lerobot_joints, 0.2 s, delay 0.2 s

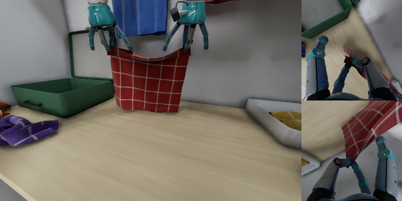R joints 112 36 -89 69 -86 75 -126, 619 -90 1084, 44 0 -90, 90 7 44, 0, tips 0 -6 123, 75 0 122, 0 5 122, -75 0 122. L joints 106 51 -84 79 -90 76 48, 618 193 1084, 44 0 -90, 90 -6 44, 0, tips 0 5 121, 75 0 122, 0 -7 123, -79 0 121. Torso joints 405. Base. Head 4 20. Camera 171 7 1037, 94 7 -34, 7 -100 0
{"right_j1.pos": 112.0, "right_j2.pos": 35.7, "right_j3.pos": -89.0, "right_j4.pos": 69.3, "right_j5.pos": -86.3, "right_j6.pos": 74.9, "right_j7.pos": -126.2, "right_grip.pos": 0, "right_thumb_x.pos": 0.0, "right_thumb_y.pos": -6.4, "right_thumb_z.pos": 122.9, "right_index_x.pos": 75.4, "right_index_y.pos": 0.0, "right_index_z.pos": 121.9, "right_middle_x.pos": 0.0, "right_middle_y.pos": 4.8, "right_middle_z.pos": 122.4, "right_ring_x.pos": -74.8, "right_ring_y.pos": 0.0, "right_ring_z.pos": 122.3, "left_j1.pos": 105.9, "left_j2.pos": 50.9, "left_j3.pos": -84.0, "left_j4.pos": 79.3, "left_j5.pos": -89.9, "left_j6.pos": 75.9, "left_j7.pos": 48.4, "left_grip.pos": 0, "left_thumb_x.pos": 0.0, "left_thumb_y.pos": 4.8, "left_thumb_z.pos": 121.5, "left_index_x.pos": 74.7, "left_index_y.pos": 0.0, "left_index_z.pos": 121.6, "left_middle_x.pos": 0.0, "left_middle_y.pos": -7.3, "left_middle_z.pos": 123.2, "left_ring_x.pos": -78.7, "left_ring_y.pos": 0.0, "left_ring_z.pos": 120.9, "t1.pos": 404.5, "forward.pos": 0.0, "left.pos": 0.0, "turn_left.pos": 0.0, "pan.pos": 4.0, "tilt.pos": 20.0}

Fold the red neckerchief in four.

{"right_j1.pos": 112.1, "right_j2.pos": 39.1, "right_j3.pos": -90.4, "right_j4.pos": 79.9, "right_j5.pos": -83.4, "right_j6.pos": 75.1, "right_j7.pos": -119.8, "right_grip.pos": 0, "right_thumb_x.pos": 0.0, "right_thumb_y.pos": 7.2, "right_thumb_z.pos": 114.5, "right_index_x.pos": 75.5, "right_index_y.pos": 0.0, "right_index_z.pos": 121.8, "right_middle_x.pos": 0.0, "right_middle_y.pos": -13.6, "right_middle_z.pos": 110.3, "right_ring_x.pos": -73.9, "right_ring_y.pos": 0.0, "right_ring_z.pos": 122.5, "left_j1.pos": 104.6, "left_j2.pos": 54.9, "left_j3.pos": -84.1, "left_j4.pos": 89.7, "left_j5.pos": -88.5, "left_j6.pos": 77.3, "left_j7.pos": 54.1, "left_grip.pos": 0, "left_thumb_x.pos": 0.0, "left_thumb_y.pos": -19.5, "left_thumb_z.pos": 101.6, "left_index_x.pos": 74.8, "left_index_y.pos": 0.0, "left_index_z.pos": 121.6, "left_middle_x.pos": 0.0, "left_middle_y.pos": 29.4, "left_middle_z.pos": 88.6, "left_ring_x.pos": -78.5, "left_ring_y.pos": 0.0, "left_ring_z.pos": 121.0, "t1.pos": 404.4, "forward.pos": 0.0, "left.pos": 0.0, "turn_left.pos": 0.0, "pan.pos": 4.0, "tilt.pos": 20.0}
